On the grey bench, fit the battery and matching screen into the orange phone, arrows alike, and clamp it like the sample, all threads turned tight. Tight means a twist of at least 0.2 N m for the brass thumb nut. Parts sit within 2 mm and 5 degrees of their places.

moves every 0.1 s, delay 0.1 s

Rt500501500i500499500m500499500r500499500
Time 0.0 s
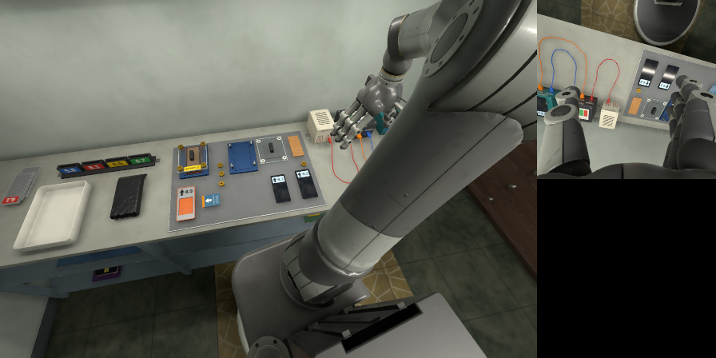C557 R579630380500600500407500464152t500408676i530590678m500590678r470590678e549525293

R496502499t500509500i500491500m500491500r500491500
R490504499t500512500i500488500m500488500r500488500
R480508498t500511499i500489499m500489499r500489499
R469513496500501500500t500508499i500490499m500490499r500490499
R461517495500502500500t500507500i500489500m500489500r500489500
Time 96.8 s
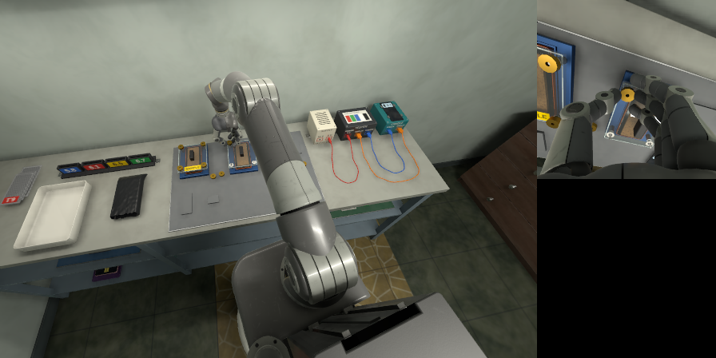C557 R453706438499600500595501532020t500479675i530514676m500522679r470516677e493588361

R501500500500551500500
R501500500500550500500t500506498m500492498e490500496
R501500500499550500500t500503499m500497499
R500500499499549500500t500499500m500501500
R500500499500533499500t500498500i500502500m500502500r500502500
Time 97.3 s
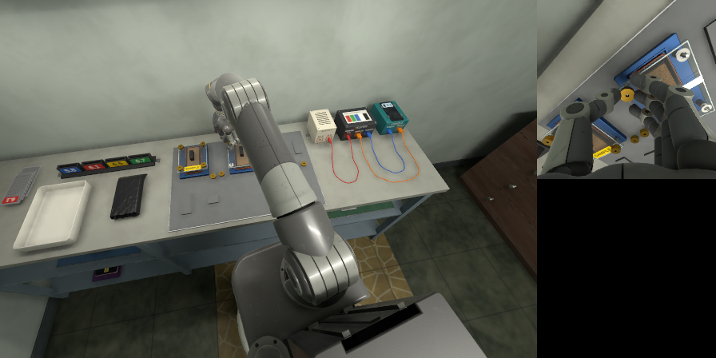C557 R453706438499600500574501432021t500478676i530514676m500523679r470516677e486588357

Rt500497500i500504500m500503500r500504500
R501500500500484500500t500496500i500505500m500504500r500505500
R501500500500461500500t500496500i500507501m500502500r500506501
R500500500500451500500i500507501r500505501e514499506
R499499500500449500500m500499499r500504501
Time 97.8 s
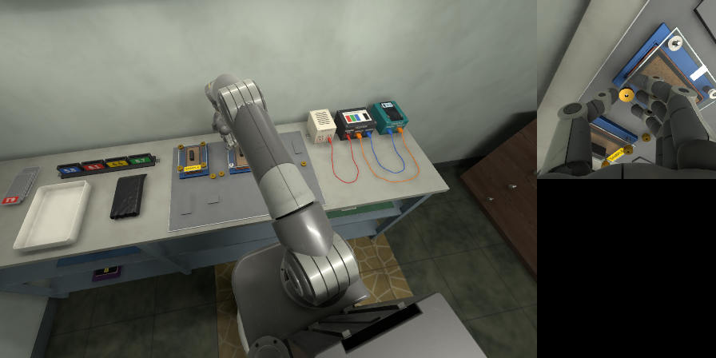C557 R453706437500600500585500447030t500474676i530521677m500527679r470522677e488588359

R500499501500450500500i500504501
R500500500500450500500
R500500499500449500500r500501500
R500500499500450500500
R500500500500450501500
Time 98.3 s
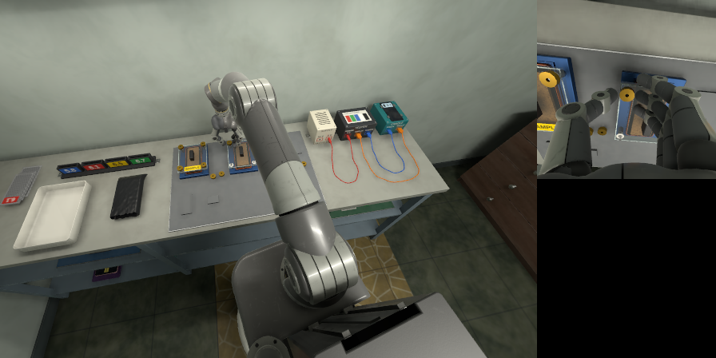C557 R453706438500600500591500541030t500473676i530525678m500525678r470525678e493589361

R500500500500450501500e515503507
R501500500500450500500
R501500500500450500500
R499500500500449500500
R500500500500449500500
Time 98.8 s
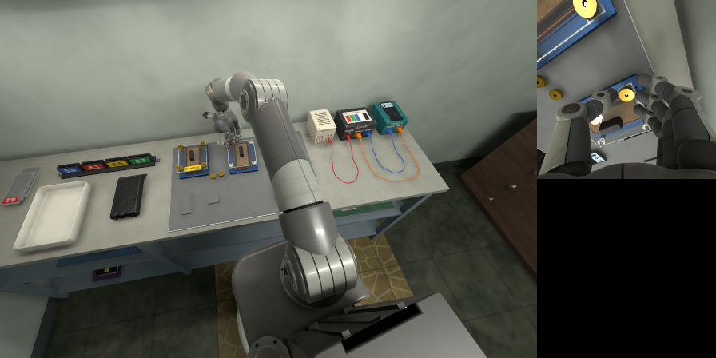C557 R453706438500600500527500596030t500473676i530525678m500526678r470525678e499590363

R500500500500450500500
R500500500500450500500
R500500500500449500500
R501500500500449500500
R501500500500450500500e510505504
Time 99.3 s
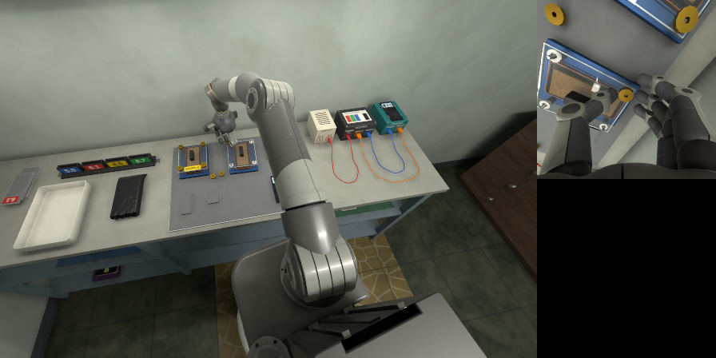C557 R453706438500600500435500576030t500473676i530525678m500526678r470525678e503591365

R500500500500450500500
R500500500500451500500
R499500500500452500500
R500500500500452500500
R501500500500452500500
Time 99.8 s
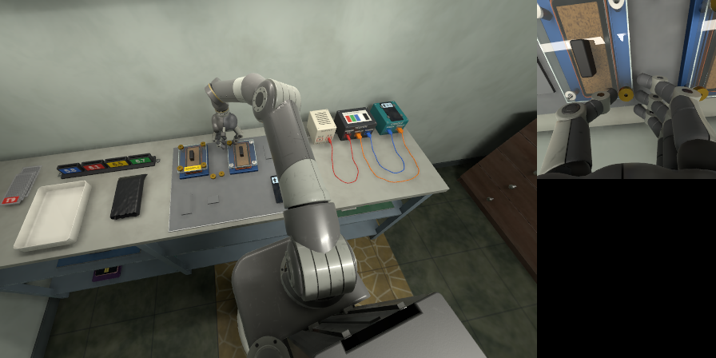C557 R453706438500600500402500481030t500473676i530525678m500526678r470525678e507594367

R500500500500452500500
R500500500501452500500
R499500500501452500500e508504502
R500500500500452500500
R500500500500452500500t500505500i500495500m500495500r500496500
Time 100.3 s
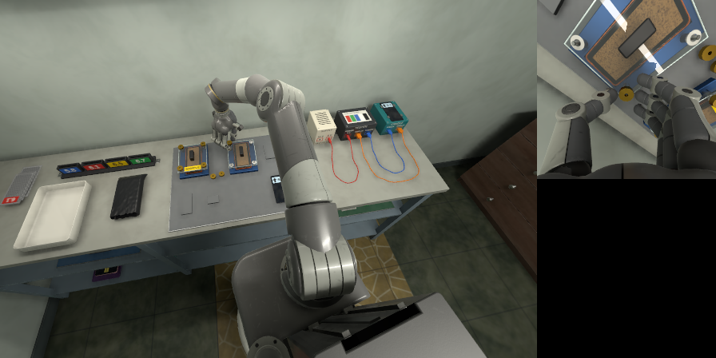C557 R453706438500600501448500414030t500473676i530525678m500526678r470525678e510595368

R500500500500452500500
R500500500500459500500t500505500i500495500r500496500
R500500500500479500500t500501500i500500501m500499500r500499500
Rt500503499i500499500m500498500
R500500500500500500500t500507497i500498498m500496498r500498499
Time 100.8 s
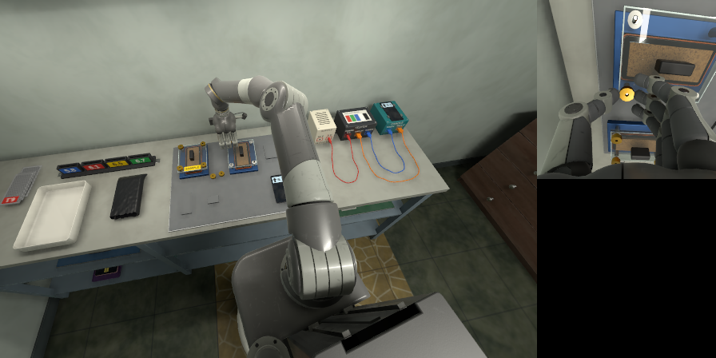C557 R453706438500600500520500402023t500476676i530521678m500523678r470521678e511597368

Rt500510496i500496498m500494498r500497499
Rt500509497
R501499499500508500500m500493498r500497499
R501499499500526500500i500498500
R500499499500542500500e498497499
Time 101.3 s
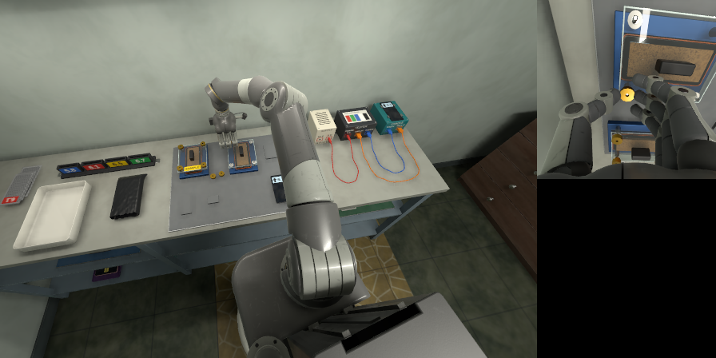C557 R453706438500600500516500401021t500478675i530518677m500522678r470519677e511597368

R500500499500548500500r500499500
R500500499500548500500
R500499499499548500500
R499499499499548500500t500508498
R499500499500549500500m500492498e497498499
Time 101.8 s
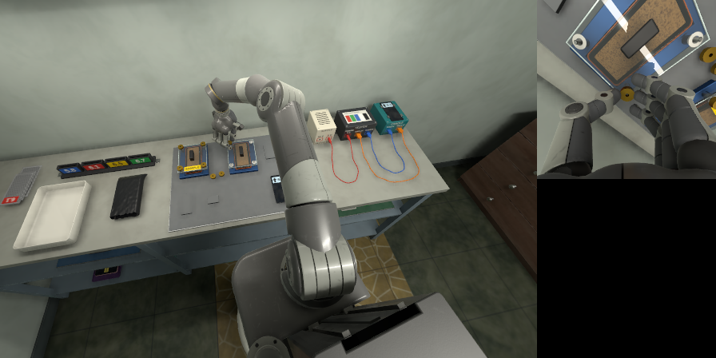C557 R454706438500600500435500424021t500478675i530516677m500522678r470517676e509595367

R499499499500549500500
R499499499500549501500i500499500
R498500499500549500500r500499500
R498500499500550500500
R498500500500550500500
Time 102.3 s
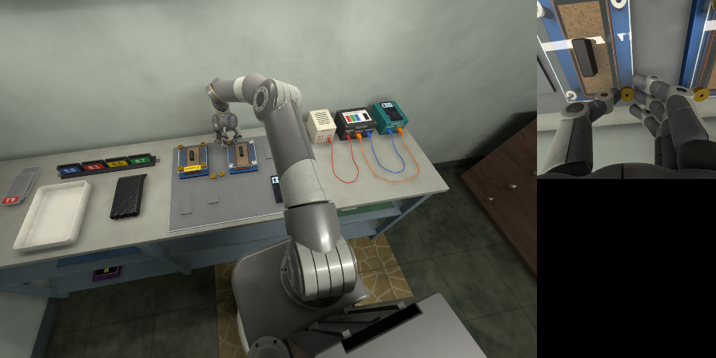C557 R453706438500600500402500518020t500479676i530515677m500522678r470517676e505593366

R498500500500550501500
R498500500500550501500e496497498
R499500500500550500500t500509497
R498500501500550500500
R498500501500550500500
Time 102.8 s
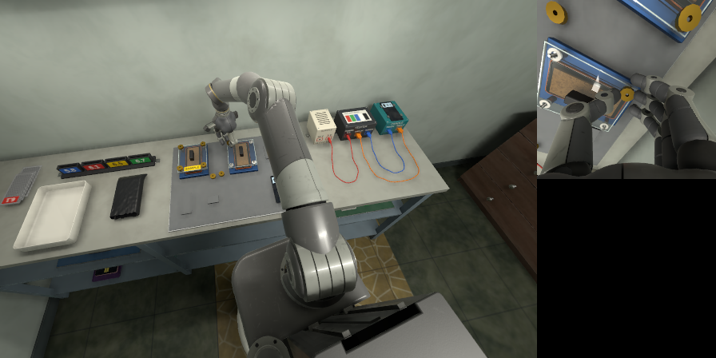C557 R453706437500600500459500591020t500478676i530515677m500522678r470516676e501591364

R499499501500550500500
R499500501500550500500
R499500501501550500500t500508497e494497497
R500499501501550500500
R501500501500551500500t500506498m500493498
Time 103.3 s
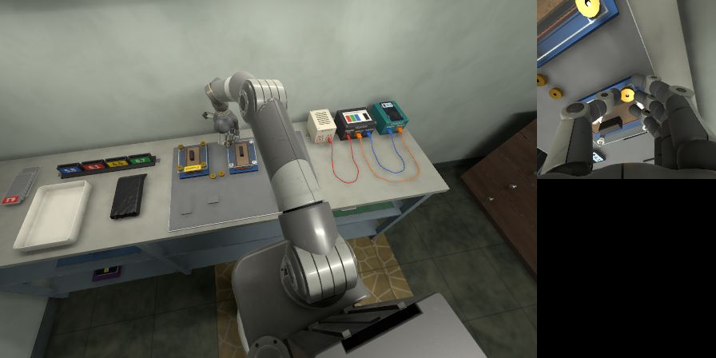C557 R453706437500600500552500586020t500479676i530515677m500523679r470516676e497589362

R500500501500551500500t500502499m500497499
R501500501500548500500t500499500i500501500m500501500r500501500
R501500500500531500500t500498500i500502500m500502500r500502500
Rt500497500i500504500m500502500r500504500
R500499500t500496500i500505500m500504500r500505500
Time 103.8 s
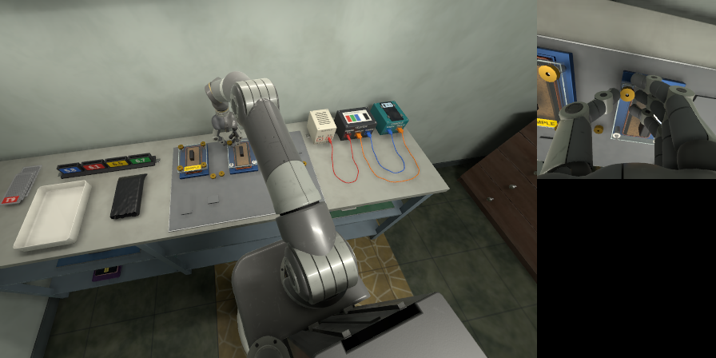C557 R453706438500600500596500527025t500477676i530516677m500525679r470517676e493588361

R500498500m500503500
R500495500m500501500
R500493500i500504501m500499500r500503501
R500490500t500499500i500504501m500498499r500503501
R500490500i500504501r500503501
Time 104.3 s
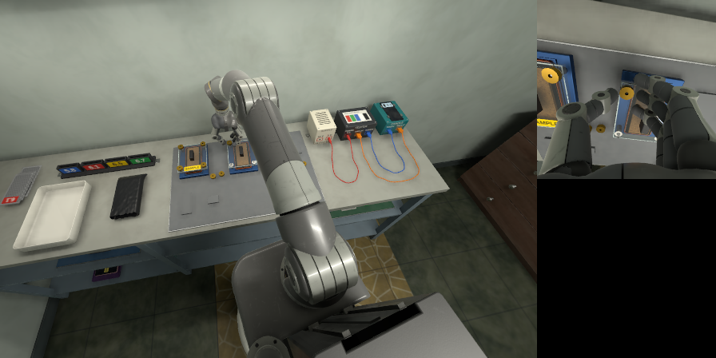C557 R453704438500600500597500526031t500473676i530521677m500527679r470522677e493587360

R500494500r500502501
R500498500
hold
Rr500501500
hold
hold
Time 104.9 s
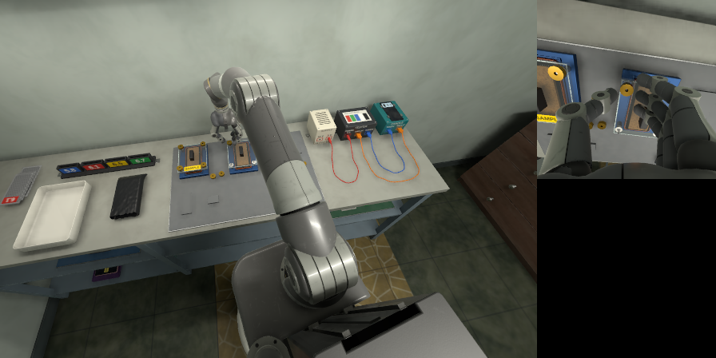C557 R453701438500600500597500526030t500473676i530525678m500526678r470525678e493586360

hold
R500495500t500497500i500504500m500503500r500503500
R500491500500497500500
R500493500500482500500
R500498500500466500500
R500500500500459500500
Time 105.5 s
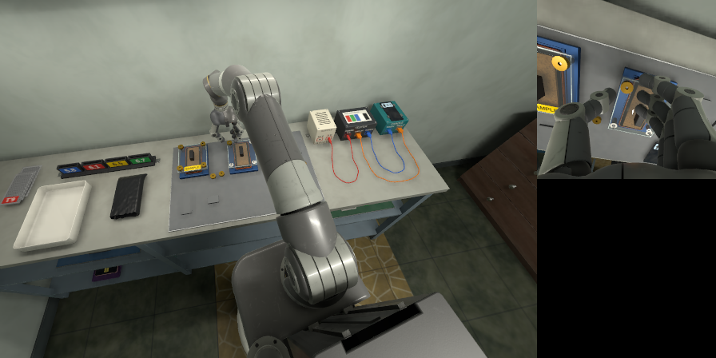C557 R453698438500600500590500544035t500470676i530528678m500528678r470528678e494584360

R501500500500458500500
R500500500500458500500e511502504
R500500500500458500500
R500500500500458500500
R500500499500461500500
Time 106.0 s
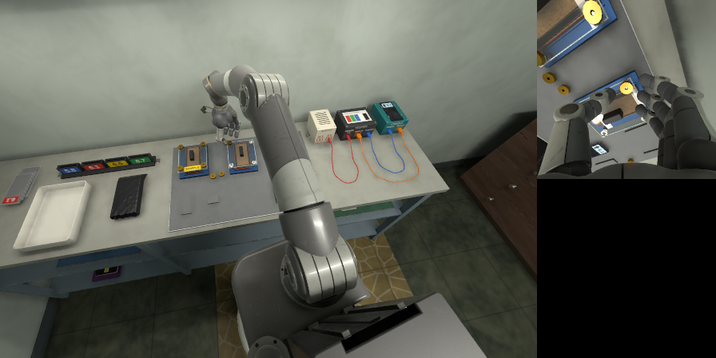C557 R453699438500600500529500596036t500470676i530529678m500528678r470528678e498585362

R500500495500474500500
R499501492500487500500
R498501487500490500500
R497502483500488500500
R497502480500485500500
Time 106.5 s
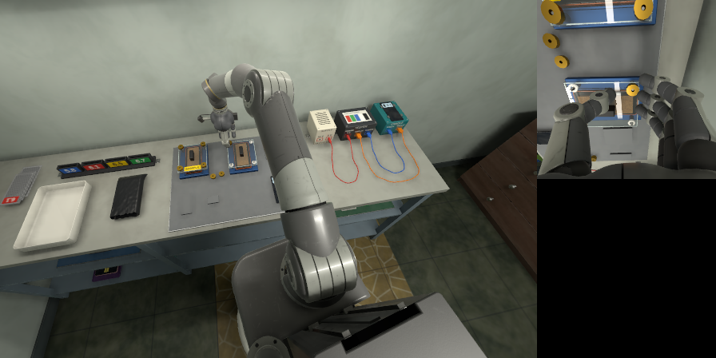C557 R452699432500600500487500599036t500470676i530529678m500528678r470528678e501582361

R496503478500483500500
R496503477500482500500
R496503477500482500500e507490497
R496502477499482500500
R496502477499482500500
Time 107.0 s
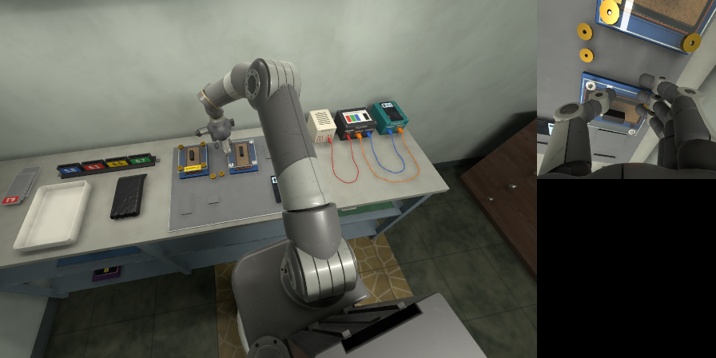C557 R450701419500600500454500589036t500470676i530529678m500528678r470528678e504575359

R496502478500482500500
R496503477500482500500
R497504478500482500500
R496504477499482500500
R496505477499482500500
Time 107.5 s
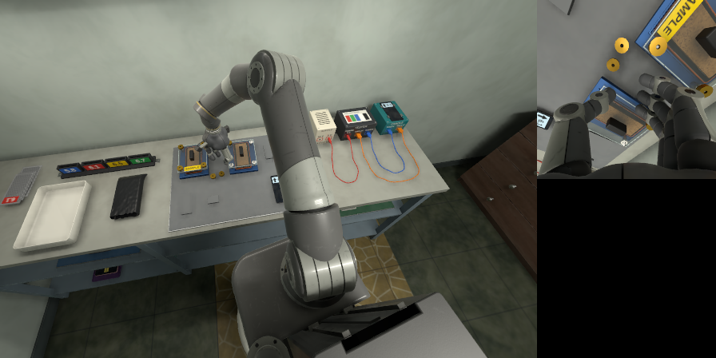C557 R448702408500600501428499569036t500470676i530529678m500528678r470528678e505571357

R497506479500483500500
R497508481500487500500
R497510485500491500500
R499511492
R500509497500499500500
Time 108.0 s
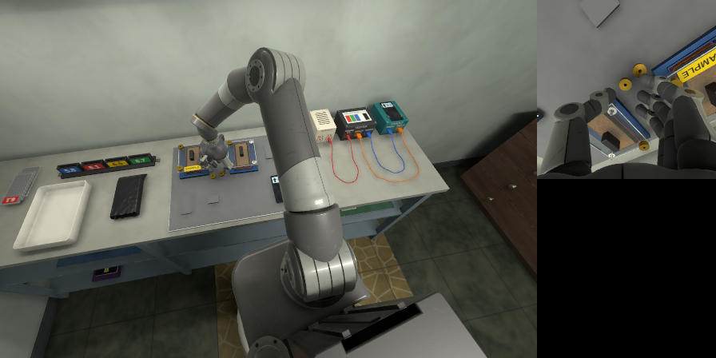C557 R446707398500600500413499549036t500470676i530529678m500528678r470528678e505569356

hold
hold
hold
hold
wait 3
R500504500
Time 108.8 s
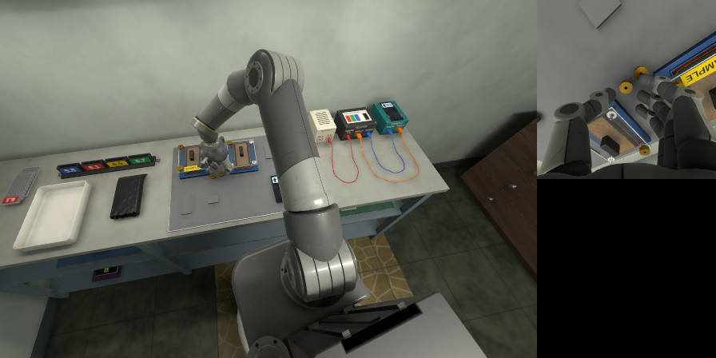C557 R446708398500600500413499549036t500470676i530529678m500528678r470528678e504570356

R500508500
R500512500499499499500
R501514500t500505500i500497500m500496500r500496500
R501512500500500500500i500490500m500490500r500490500
R503511499t500505500i500503502m500495500r500495500
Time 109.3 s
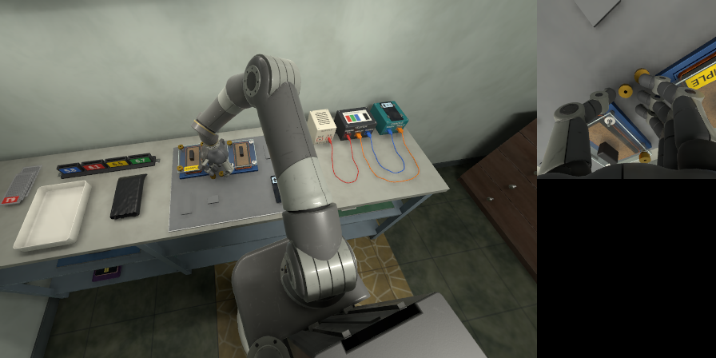C557 R446713398500600500412500548034t500470676i530527676m500528678r470528678e503574358

R504511498t500505500m500495500r500495500
Rt500505500m500497500r500497500
Rt500502499i500501502m500499500r500499500
R503510498t500503498i500500502m500499499r500499499
hold
